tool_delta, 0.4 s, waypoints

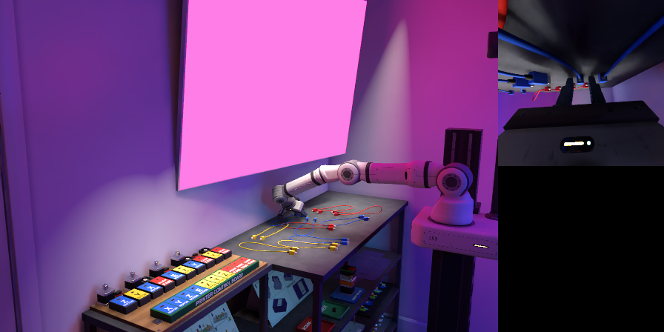R 266 636 2205, 54 59 60, -74 -1 68, 27. Base. Camera 654, 0 18 98, 100 0 0

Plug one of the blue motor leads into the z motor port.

R501500499500500500475 B500500500
